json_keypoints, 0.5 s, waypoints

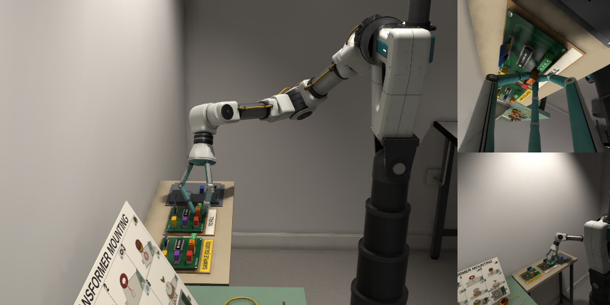R 534 -72 837, 3 52 -86, -100 0 -4, 7, tips 0 -13 199, 2 8 196, -5 7 197. Base. Camera 401 1415 1537, 3 -94 -33, -100 -3 0
{"arm": {"points": [530.2, -134.3, 939.2, 547.6, -72.2, 837.0, 520.3, -72.1, 836.1], "thumb": [0.0, -13.3, 198.6], "index": [2.4, 7.6, 196.2], "middle": [-5.1, 7.3, 197.0]}, "base": [0.0, 0.0, 0.000]}

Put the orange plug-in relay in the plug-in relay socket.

{"arm": {"points": [531.8, -135.0, 932.2, 544.7, -73.2, 829.7, 524.7, -73.1, 829.1], "thumb": [0.0, -10.2, 197.5], "index": [0.0, 5.2, 194.7], "middle": [-1.6, 4.9, 196.1]}, "base": [-0.1, -0.9, 0.000]}
